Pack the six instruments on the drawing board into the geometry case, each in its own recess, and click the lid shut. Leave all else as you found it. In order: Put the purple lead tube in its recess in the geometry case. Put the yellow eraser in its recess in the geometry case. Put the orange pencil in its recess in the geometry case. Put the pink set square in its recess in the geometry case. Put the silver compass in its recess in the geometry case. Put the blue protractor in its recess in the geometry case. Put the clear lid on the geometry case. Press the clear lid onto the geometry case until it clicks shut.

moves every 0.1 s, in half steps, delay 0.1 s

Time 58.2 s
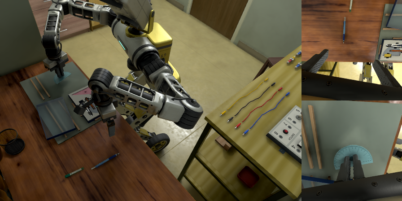C550 R402714454500600500545500589008e392652525 L472672361500600500453500588110e541638353

R588500425500434500500
R588500425500436500500
R588500425498436498500
R588500427498434498500
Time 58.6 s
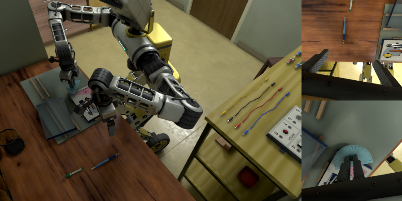C550 R419714439500600501504499600008e393651509 L472672361500600500453500588110e541638353

R586500427500434500500
R584500429500438500500
R580502430498442500500
R567508442498450500500
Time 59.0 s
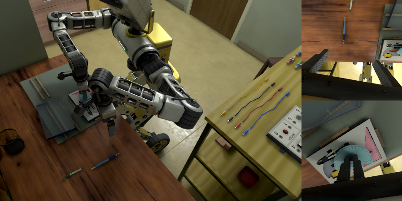C550 R437714424500600501458499591008e399652487 L472672361500600500453500588110e541638353

R553516455500460500500
R530520474500476500500
R513518489498490500500
R504512498
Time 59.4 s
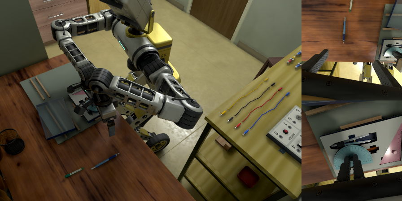C550 R447717415500600500436500577008e406655475 L472672361500600500453500588110e541638353

R502504500
hold
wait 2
R498502500
R498506500
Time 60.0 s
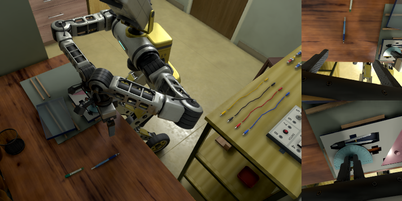C550 R447718415500600500436500577008e406655475 L472672361500600500453500588110e541638353

R500508500
R500508500
R500508500
R500506500
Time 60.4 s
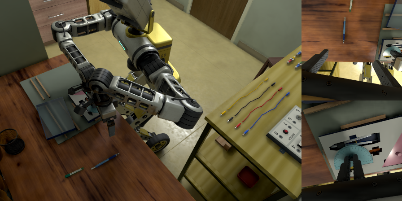C550 R447720415500600500436500577008e406656475 L472672361500600500453500588110e541638353

hold
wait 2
R500500500500500498511
hold
R500500500500500500500
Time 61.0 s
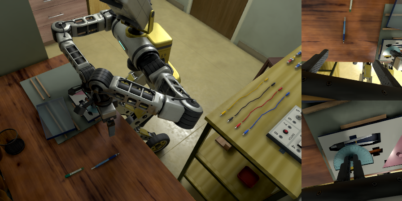C550 R447720415500600500436500577010e406657475 L472672361500600500453500588110e541638353

hold
R500494500
R498484500
R484472501 L496502502500500500460
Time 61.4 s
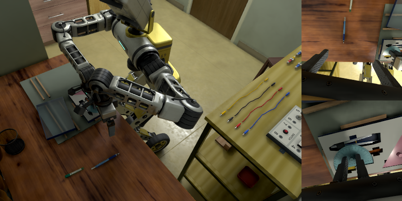C550 R447720415500600500436500577019e406657475 L472672361500600500453500588110e541638353

R462462506500502500500 L488508503500500500460
R429468510500506500500 L472516504500500500460e478492495
R399484514500510500500 L454526507500500500460
R379496517500510500480 L431538510500498500460
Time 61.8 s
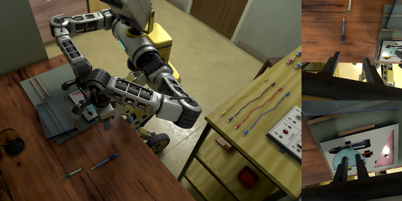C550 R436713417500600500438501579019e401653482 L468674362500600500453500588043e536636352

R373500519502510500500 L413546513500498500471
R373502519502512500500 L401554515500498500500e406480497
R373502519500512500500 L395558516e396488500
R385502518500510502500 L391560518500498502500e391488510
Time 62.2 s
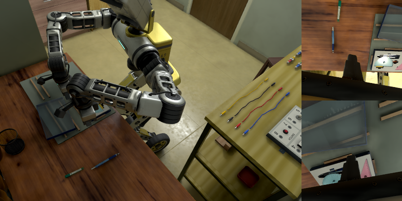C550 R412712420501600500444500583000e397654491 L452683364501600500452501588000e522631352

R405506515500508502500 L389558518500496502500
R433512508 L399566514
R460516504500502500500 L413578513
R482512501 L437582509
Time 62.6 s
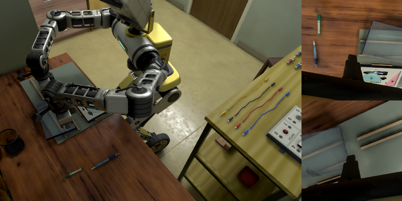C550 R390714424501600500449500586000e395656495 L427699369501600500450501587000e494632355

L466578504e458528508
R502502500 L486560499500498502500
R502500500 L496540500
L500522500
